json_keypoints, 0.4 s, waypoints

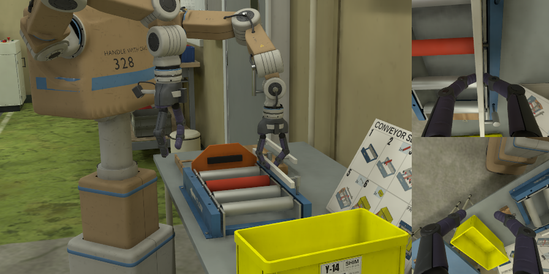R 387 -295 295, 0 0 -100, -9 100 0, 50, tips 0 -34 146, 0 33 146. L 446 178 124, -2 -2 -100, 77 64 -3, 5, tips 0 10 145, 0 -11 146. Base. Camera 1010 -1304 613, -45 86 -24, 89 46 -3
{"right": {"points": [386.8, -295.0, 414.9, 389.7, -329.5, 294.8, 383.7, -259.8, 295.0], "thumb": [0.0, -33.8, 145.8], "index": [0.0, 32.7, 146.4]}, "left": {"points": [448.8, 180.2, 244.0, 455.5, 186.0, 123.7, 436.5, 170.3, 124.4], "thumb": [0.0, 10.1, 145.0], "index": [0.0, -11.2, 145.6]}, "base": [0.0, 0.0, 0.000]}

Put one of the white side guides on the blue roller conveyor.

{"right": {"points": [386.8, -294.2, 415.0, 389.7, -329.2, 294.9, 383.8, -259.0, 295.0], "thumb": [0.0, -34.0, 145.8], "index": [0.0, 33.1, 146.4]}, "left": {"points": [447.8, 179.8, 234.5, 453.7, 185.1, 114.3, 438.3, 172.3, 114.7], "thumb": [0.0, -21.0, 124.1], "index": [0.0, 31.6, 113.2]}, "base": [-0.3, 0.6, 0.000]}
